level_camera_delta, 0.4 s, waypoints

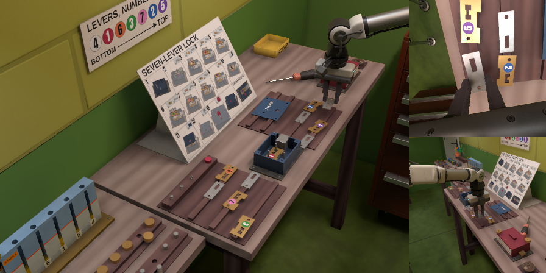R 367 829 1318, 0 100 -1, -89 1 46, 25. Base. Camera 882, -2 59 81, 100 4 0

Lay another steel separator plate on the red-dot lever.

R453471449500416501475 B500500500
